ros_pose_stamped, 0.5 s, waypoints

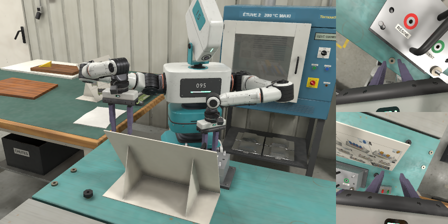R 399 -381 1123, 0 0 -100, -37 -93 0, 57. L 299 19 941, 0 0 -100, 29 -96 0, 41. Base. Camera 1473 -348 1622, -92 13 -37, 14 99 1
right_pose: {position: {x: 0.3994, y: -0.3809, z: 1.1226}, orientation: {x: 0.982, y: -0.187, z: 0.001, w: 0.002}}
right_gripper: {position: 0.0573}
left_pose: {position: {x: 0.2986, y: 0.0188, z: 0.9412}, orientation: {x: -0.989, y: -0.147, z: 0.002, w: 0.002}}
left_gripper: {position: 0.0408}
base: {forward: 0.0000, left: 0.0000, turn_left: 0.000}

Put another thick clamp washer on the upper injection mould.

right_pose: {position: {x: 0.3994, y: -0.3807, z: 1.1226}, orientation: {x: 0.982, y: -0.187, z: 0.001, w: 0.002}}
left_pose: {position: {x: 0.2984, y: 0.0197, z: 0.9143}, orientation: {x: -0.989, y: -0.147, z: 0.002, w: 0.000}}
